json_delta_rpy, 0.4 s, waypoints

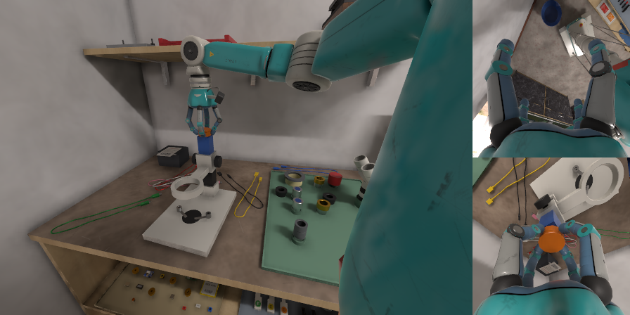R 534 -438 255, 0 -1 -100, 83 56 -1, 35, tips 0 -23 123, 24 0 122, 0 25 123, -24 0 123. L 374 302 546, -5 0 -100, 28 -96 -2, 126, tips 0 73 123, 73 0 123, 0 -73 123, -73 0 123. Base. Head -53 24. Camera 132 -74 404, 55 -73 -41, -80 -61 0

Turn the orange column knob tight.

{"right": {"position": {"x": 0.2, "y": -0.6, "z": 0.5}, "rotation": {"roll": 0.3, "pitch": -0.3, "yaw": -1.5}, "grip": 0.35, "thumb": {"thumb_x": 0.0, "thumb_y": -5.3, "thumb_z": 0.1}, "index": {"index_x": 5.6, "index_y": 0.0, "index_z": 0.2}, "middle": {"middle_x": 0.0, "middle_y": 5.6, "middle_z": 0.2}, "ring": {"ring_x": -5.4, "ring_y": 0.0, "ring_z": 0.2}}, "left": {"position": {"x": 0.0, "y": 0.1, "z": 0.1}}, "base": {"forward": 0.1, "left": -0.1, "turn_left": 0.0}}
